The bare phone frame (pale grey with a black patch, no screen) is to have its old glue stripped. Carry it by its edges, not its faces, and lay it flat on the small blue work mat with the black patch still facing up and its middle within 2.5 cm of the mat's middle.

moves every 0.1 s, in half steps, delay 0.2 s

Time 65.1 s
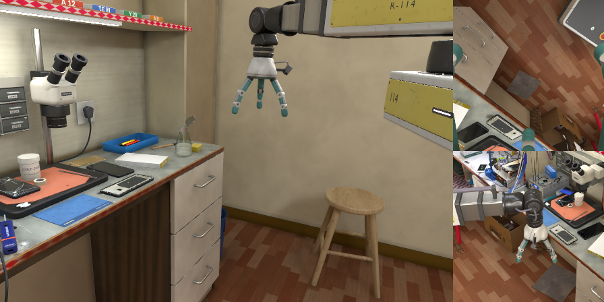C516 R528537502500600500491500400142t500418647i571541647m429541647e541475480

hold
R488500499500506500500t500504500i497498500m503498500
R472500495500514500500t500507500i494497500m506497500
R455500493500524500500t500510500i492495500m508495500
R441500491500534500500t500510500i491495500m509495500
R427500489500540500500t500509500i492495500m508495500
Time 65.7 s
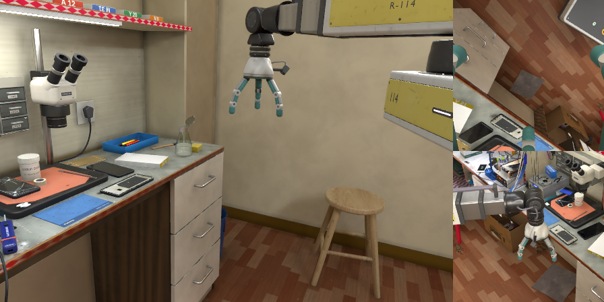C516 R523536501500600500482500402134t500425647i565537647m435537647e536475480

R417500486500546500500i497498500m503498500
R407500485500550500500t500500499i501500500m499500500
R401500484500556502500t500498501i494497501m506497501
R393500483500560502500t500496500i499500500m501500500
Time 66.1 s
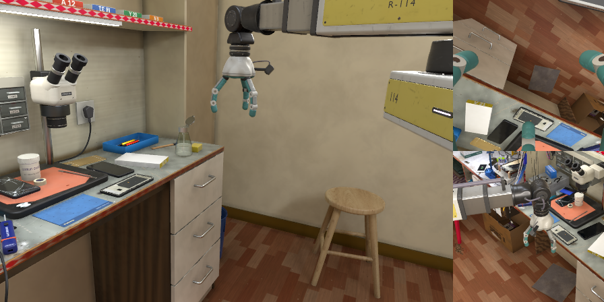C516 R506536499501600500452501412119t500434647i559534647m441534647e521475479

R390500481500562500500t500501500i498499499m502499499
R386500480500562500500t500505500i498499500m502499500
R384500480500564502500t500512501i489493501m511493501
R383500482500566502500t500501500i500499500m500500499
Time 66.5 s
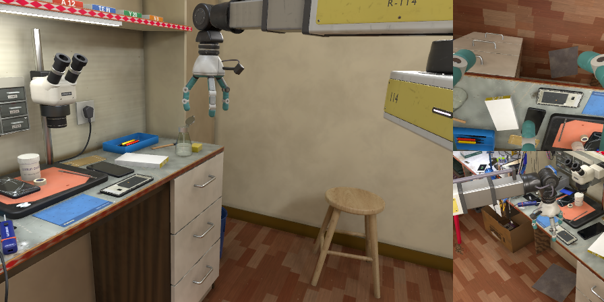C516 R483537495501600501420501441115t500433647i556532647m444532647e501475477

R385500482500564502500i503502499m497502499
R387500483498562500500
R393500481498560500500
R399500484500558500500
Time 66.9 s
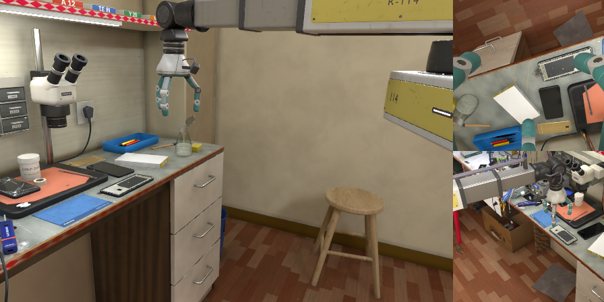C516 R462537492500600501403500477111t500435647i554531647m445532647e484475476

R405500485500554502500
R413500486500548502500
R425500487500542502500
R437500488500536500500
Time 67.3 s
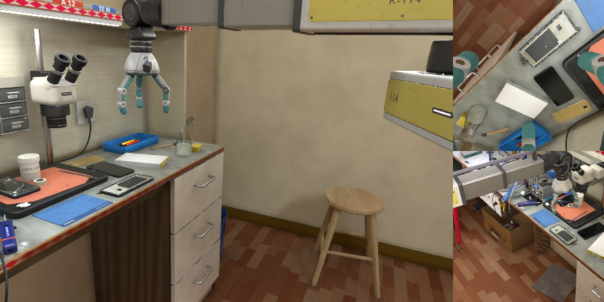C516 R442536489500600500401500517115t500434647i556533646m444533646e464475475

R451500492500528500500
R466500496500518500500
hold
hold
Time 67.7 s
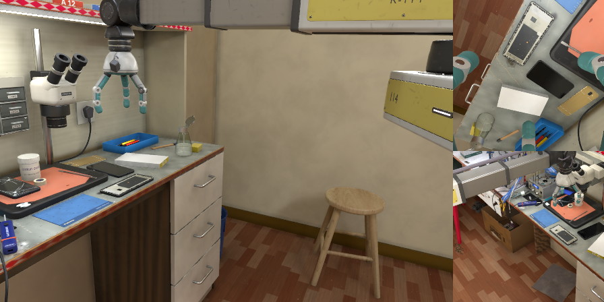C516 R429537487501600500408501540115t500434647i556533646m444533646e451475473

hold
hold
hold
R500506500e500506500
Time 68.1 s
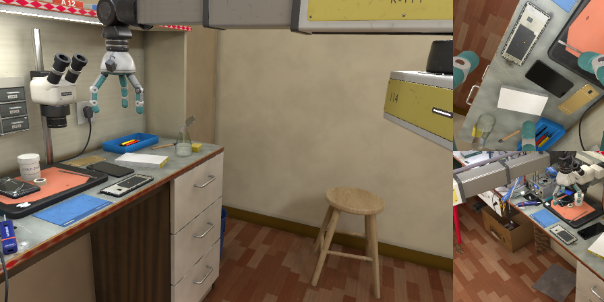C516 R428537487500600500409500541115t500434647i556533646m444533646e449475473

R500516500e500518500
R500530500e500530498
R500540500e500540500
R500550500e500544500
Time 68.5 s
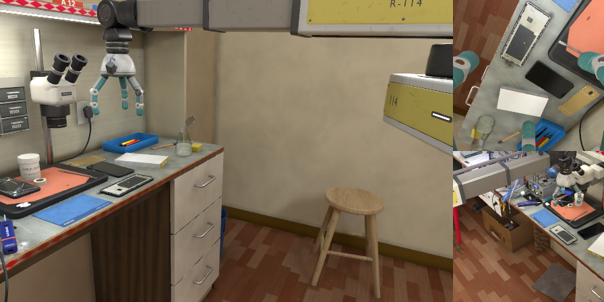C516 R428539487500600500409500541115t500434647i556533646m444533646e449476473

R500558500e500546500
R500560500e500546500
R500560500e500546500
R500558500e500546500
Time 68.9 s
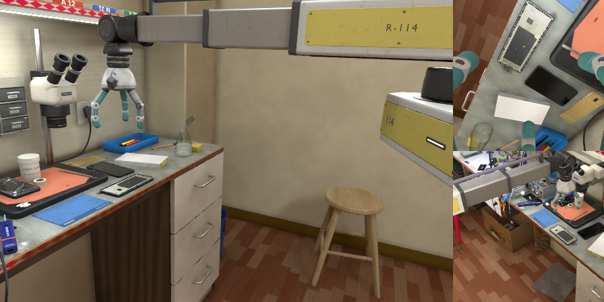C516 R428548487500600500409500541115t500434647i556533646m444533646e449485473

R500560500e500546500
R500560500e500546500
R500558500e500546500
R500560500e500546500
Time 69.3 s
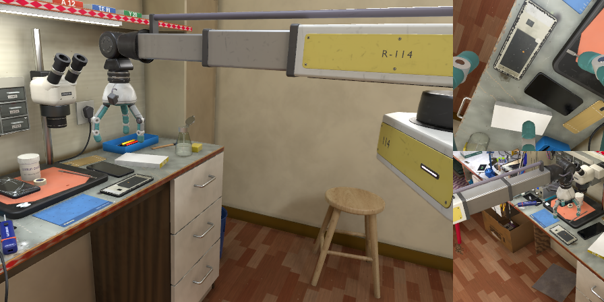C516 R428559487500600500409500541115t500434647i556533646m444533646e449498473

R500558500e500546500
R500560500e500546500
R500560500e500546500
R500560500e500546500
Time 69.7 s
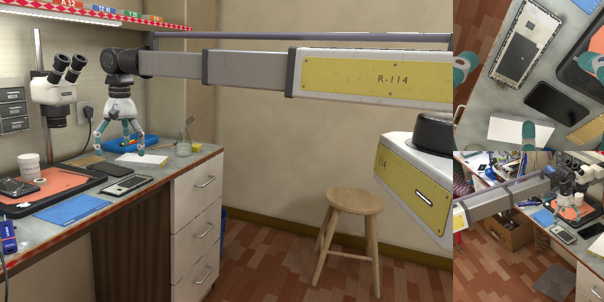C516 R428568487500600500409500541115t500434647i556533646m444533646e449505473

R500558500e500546500
R500558500e500546500
R500554500e500546500
R500546500e500546500
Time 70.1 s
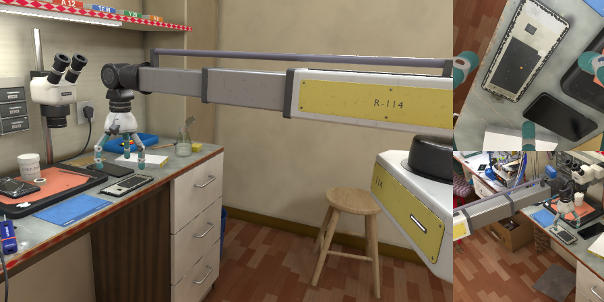C516 R428578487500600500409500541115t500434647i556533646m444533646e449515473

R500532500e500532500
hold
hold
hold
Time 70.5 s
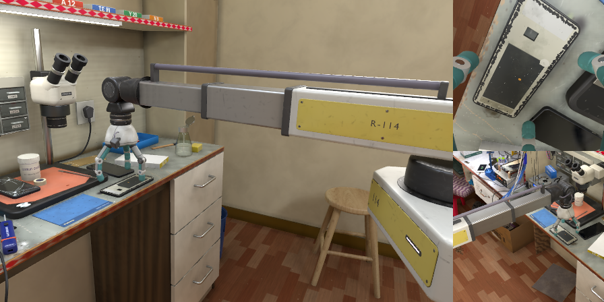C516 R428586487500600500409500541115t500434647i556533646m444533646e449525473

hold
hold
R500508500e500508498
R500522500e500522498
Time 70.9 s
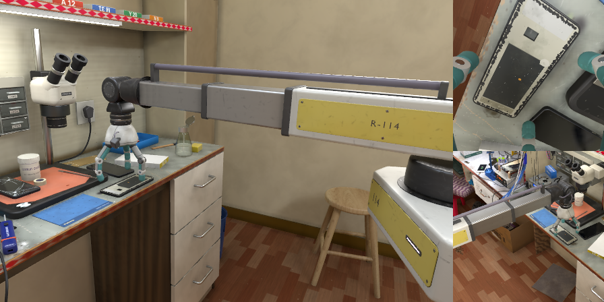C516 R428586487500600500409500541115t500434647i556533646m444533646e449524473

R500536500e500536500
R500536500e500536500
R500524500e500524500
hold
